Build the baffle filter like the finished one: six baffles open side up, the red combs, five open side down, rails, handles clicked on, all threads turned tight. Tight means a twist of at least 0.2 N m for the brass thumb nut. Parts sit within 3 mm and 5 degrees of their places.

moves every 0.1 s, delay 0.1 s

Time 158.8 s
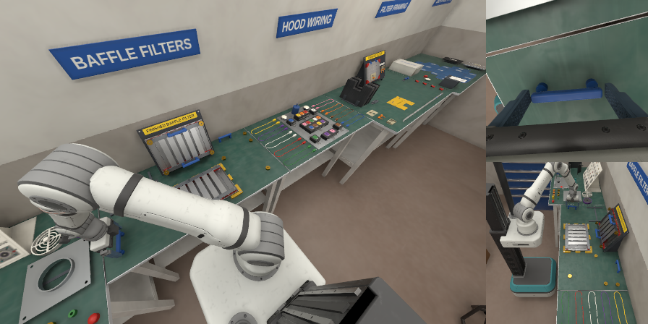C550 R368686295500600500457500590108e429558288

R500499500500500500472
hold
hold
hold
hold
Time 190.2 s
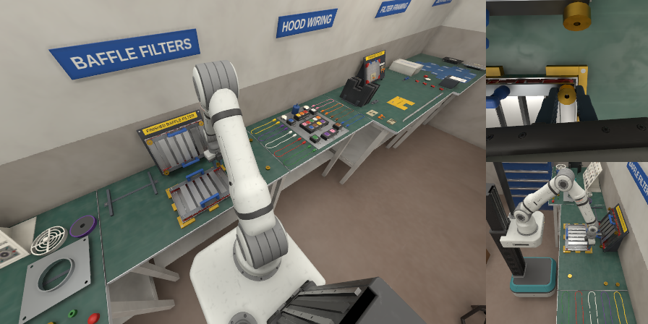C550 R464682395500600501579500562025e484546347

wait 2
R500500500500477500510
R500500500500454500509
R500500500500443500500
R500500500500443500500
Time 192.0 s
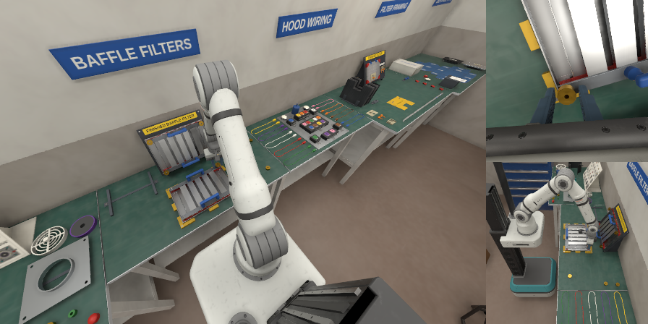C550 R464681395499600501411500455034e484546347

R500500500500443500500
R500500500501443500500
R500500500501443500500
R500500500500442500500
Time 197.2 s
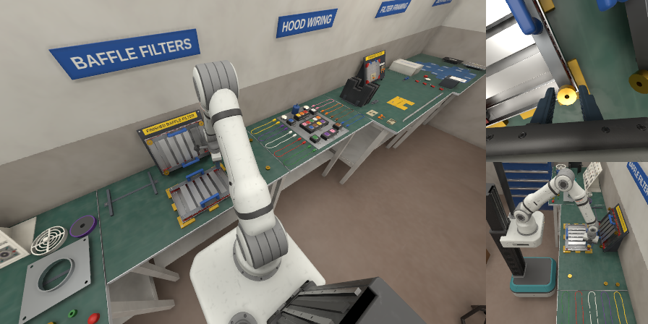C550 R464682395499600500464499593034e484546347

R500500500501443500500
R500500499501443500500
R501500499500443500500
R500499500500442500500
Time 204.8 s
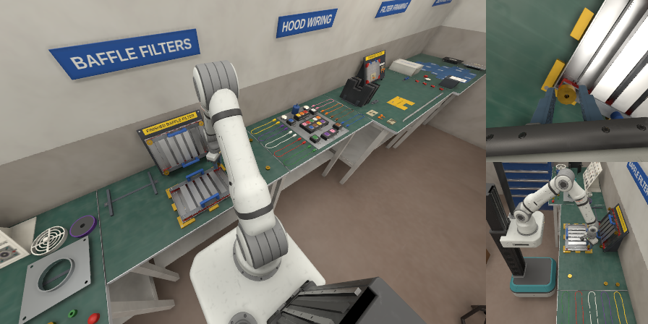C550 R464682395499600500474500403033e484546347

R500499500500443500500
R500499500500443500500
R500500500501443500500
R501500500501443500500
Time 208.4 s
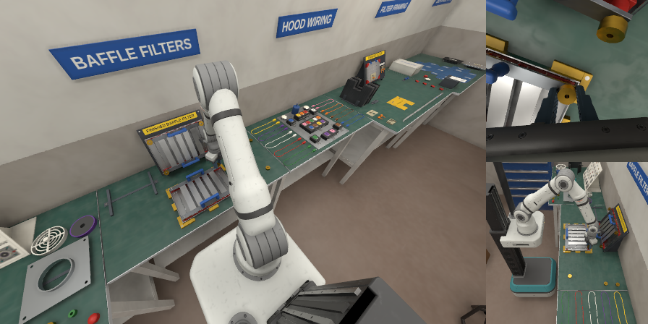C550 R464682395500600501558500582026e484546347

R500500500500524500500
hold
hold
hold
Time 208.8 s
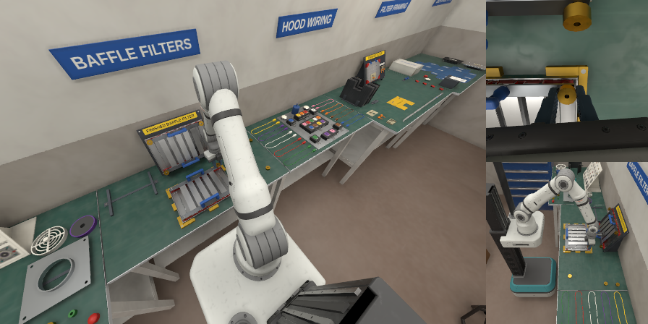C550 R464682395500600501579500562026e484546347

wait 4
R500501500500477500510
R500501500500454500507
R500501500500443500500
R500500500500442500500
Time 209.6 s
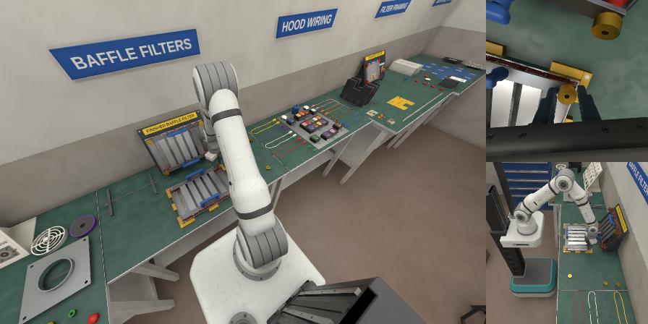C550 R464682395500600501556500583030e484546347

R500499499500442501500
R500499499500443501500
R500500500501443500500
R500500500501442500500
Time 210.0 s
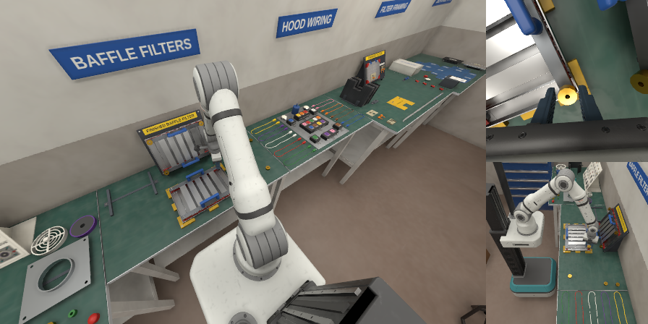C550 R464682395499600500465499594033e484546347

R500500500500442500500
R501500500500443500500
R500500500500443500500
R500500500500443500500
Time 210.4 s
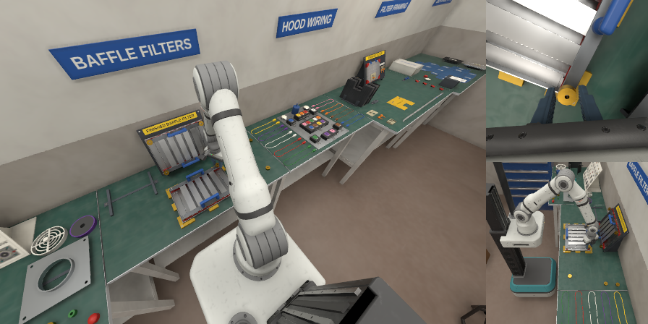C550 R464682395499600501407499537033e484546347

R500499500500442500500
R500500500500442500500
R500500500501443500500
R500500500501443500500
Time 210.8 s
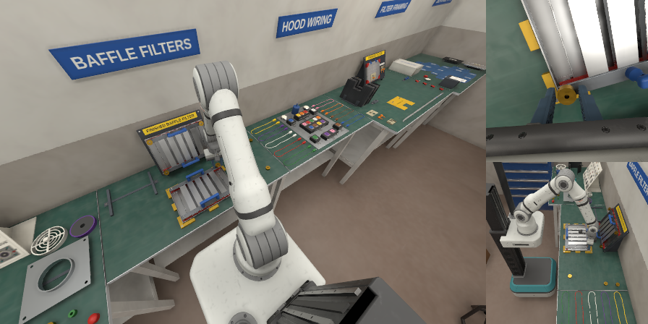C550 R464682395500600500411500455033e484546347

R500499500500443500500
R500499500500442500500
R500500500500442500500
R501500499500443500500
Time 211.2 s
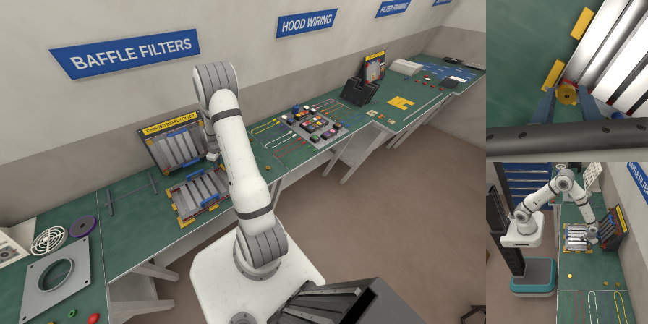C550 R464682395500600501473500404033e484546347

R500500499500443500500
R500500500501443500500
R500500500501442500500
R500500500500442500500
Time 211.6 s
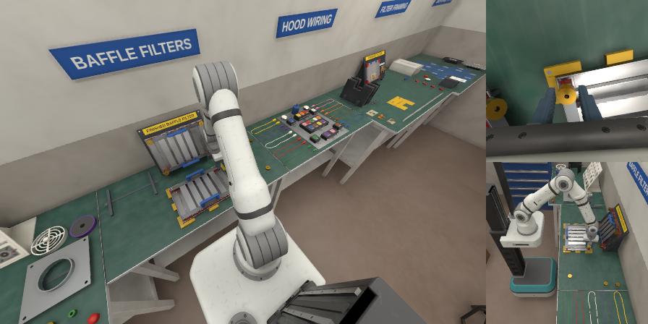C550 R464682395500600501553501416033e484546347

R500499500500443500500
R500500500500444500500
R500500500500450501500
R500500500500463501482
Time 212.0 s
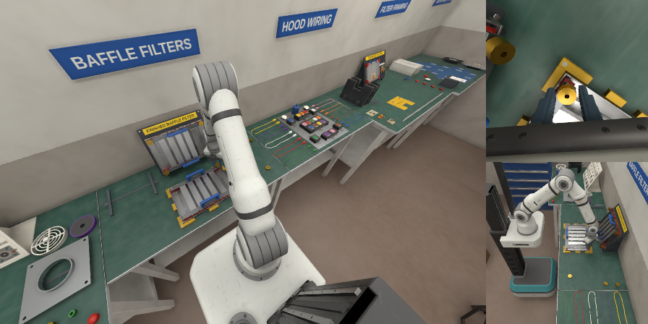C550 R464682395500600501598500482033e484546347

R501500500500499500500
R500500500500536500500
R500499500500554500500
R500499500500558500500
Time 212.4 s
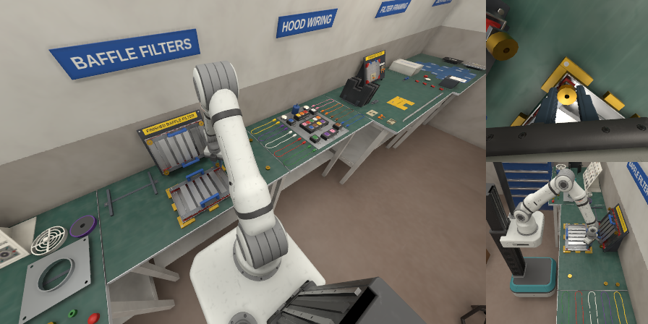C550 R464682395499600501595501469026e484546347

R500499500500558500500
R500499500499557500500
R500499500499557500500
R500499500499558500500
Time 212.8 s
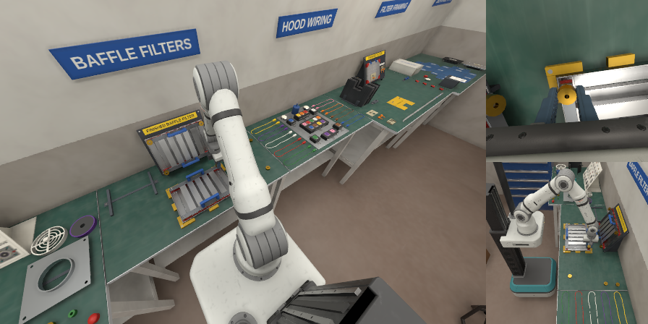C550 R464682395499600501541501409026e484546347

R500499500499558500500
R500499500499557500500
R500499499499557500500
R500499499499558500500
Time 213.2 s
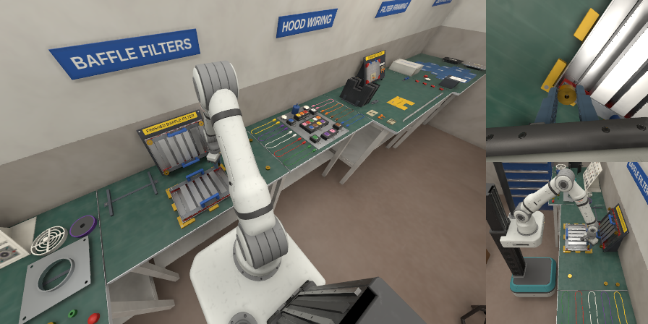C550 R464682395499600501459501409026e484546347

R500499499499558500500
R500499499499557500500
R500499499499557501500
R500499499499558501500
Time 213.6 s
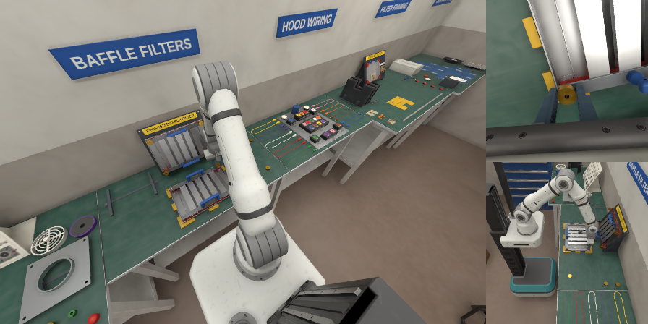C550 R464682395500600501405501469026e483546347

R500499499499558501500
R500499499499558501500
R500499499499558501500
R500499499500555501500
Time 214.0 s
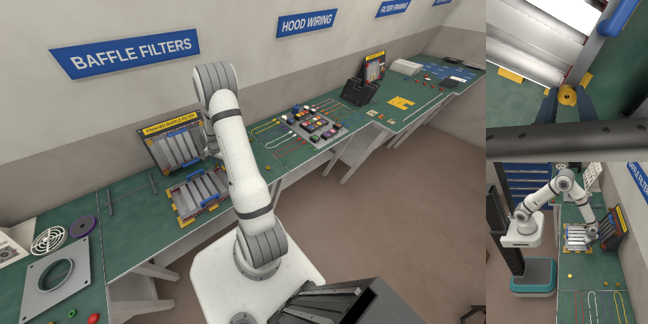C550 R464682395500600501414500550026e484546347

R500500500500495500500
hold
hold
hold
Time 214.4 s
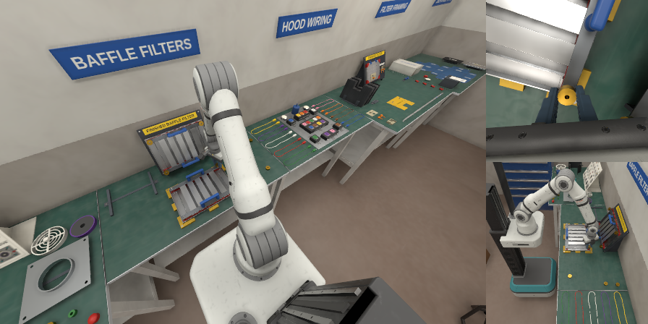C550 R464682395500600500417499555025e484546347

hold
R501500500500523500500
R501500500500543500500
R500500500500535500500
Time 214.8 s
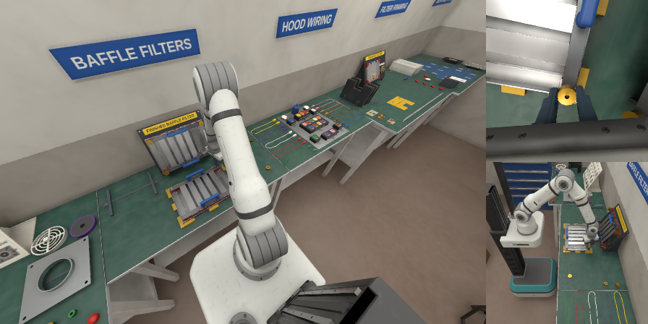C550 R464682395499600500430499572024e484546347

R500500500500516500500
hold
hold
R500500500500497500512
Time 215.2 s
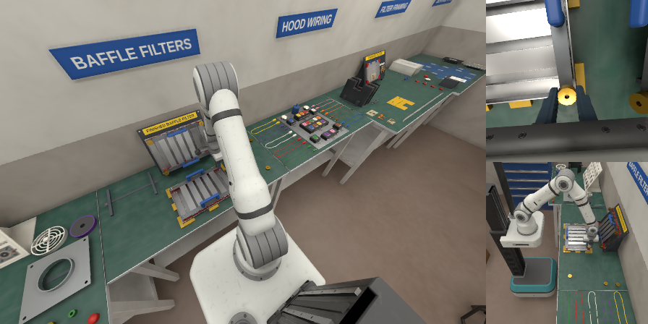C550 R464682395499600500447499585024e484546347

R500500500500490500500
R500500500500472500500
R500500500500454500500
R500499500500445500500
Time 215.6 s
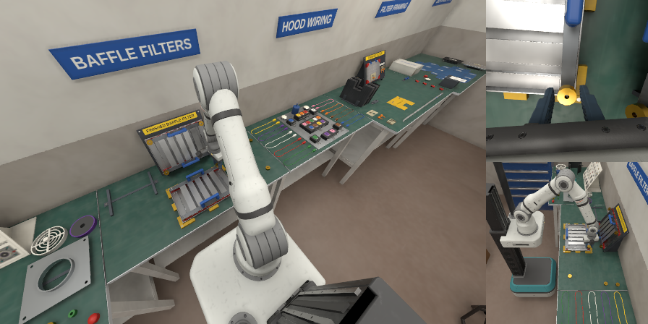C550 R464683395500600500426499567036e484546347

R500499500500443500500
R500500500501443500500
R500500499501443500500
R500500499500442500500
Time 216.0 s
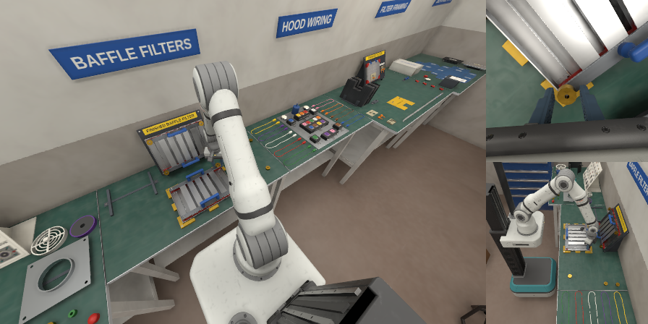C550 R464683395500600501400500491036e484546347

R500499500500442500500
R501500501500443500500
R501498500500447500500
R500491500500464500500
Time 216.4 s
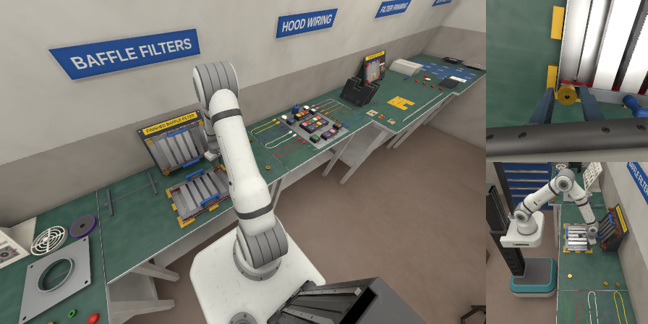C550 R464682395500600501440500420036e484546347

R500481500500482500500
R505467500500488500500
R514460499500485500500
R528468500500483500500
